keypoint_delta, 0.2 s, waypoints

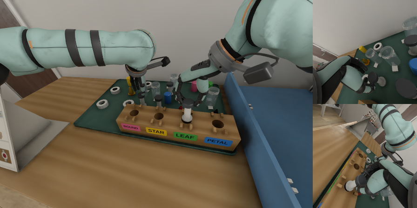R 71 200 240, -1 100 0, -88 -1 48, 25, tips 13 21 104, 17 59 105, 3 57 104. L -87 248 384, 0 100 0, 52 0 -85, 41, tips 13 -13 104, 18 -66 105, 3 -67 105. Base. Head 14 21. Camera 1198, -5 64 76, 100 8 0

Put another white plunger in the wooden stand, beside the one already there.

R500506502487500507513500493t501509498i500492498m500497499 L500512504495500507505500493t500494500i500505500m500505500 E500500
